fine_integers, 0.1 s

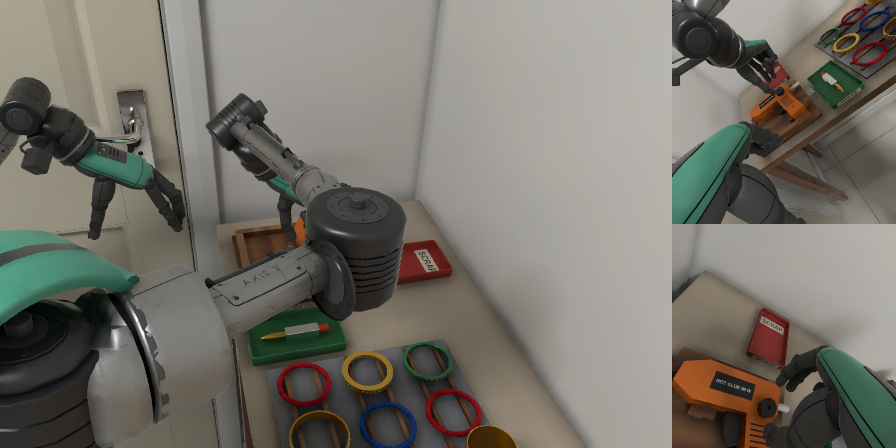R 563 -99 94, -2 -1 -100, 54 -84 0, 44, tips 15 17 124, 24 75 126, 6 77 125, -10 40 66, -22 39 60. L 392 96 129, 0 0 -100, -73 69 0, 96, tips 15 12 123, 21 -106 124, 4 -106 125, -13 -107 122, -28 -104 102. Base. Camera -71 -519 659, 70 41 -58, 53 -85 3
56289,-9892,9379,30123,8792,-283,4407,1513,1712,12439,2361,7509,12567,597,7729,12541,-1017,4045,6594,-2157,3899,5976,39201,9623,12872,12419,-28847,-15,9600,1504,1197,12309,2111,-10566,12424,398,-10619,12530,-1256,-10691,12154,-2816,-10437,10222,0,0,0

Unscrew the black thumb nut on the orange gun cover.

56324,-9990,8640,30117,8784,-278,3630,1513,1912,12439,2361,7109,12566,597,7229,12541,-1021,4047,6624,-2109,3878,5963,39200,9631,12877,12419,-28847,-14,9600,1502,1196,12309,2112,-10563,12425,398,-10617,12530,-1257,-10692,12153,-2817,-10435,10223,7,8,7
